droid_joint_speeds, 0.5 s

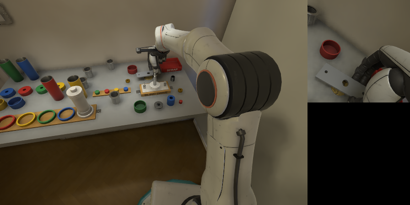R joints -18 21 87 -11 39 -9, 724 233 41, 1 0 -100, 96 29 1, 38, tips 21 34 176, 34 93 178, 9 94 177, -14 58 83, -31 58 75. Torso joints 291. Base. Camera 20 165 556, 66 6 -75, 10 -100 0

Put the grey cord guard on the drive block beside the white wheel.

[0.02, -0.37, 0.14, -0.09, 0.28, -0.05, 0.83, 0.000, 0.000, 0.000, 0.000, 0.000, 0.000, 0.000, 0.000, 0.000, -0.002, 0.004, -0.004, -0.001, 0.001, -0.003, 0.000, 0.000, 0.000, 0.000]
